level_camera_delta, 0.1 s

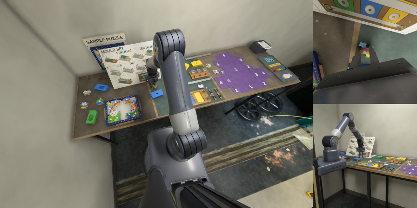R -27 706 553, 1 100 0, 68 0 73, 26. Base. Camera 732, 0 89 47, 100 0 0

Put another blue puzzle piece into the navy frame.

R499501500500500500480
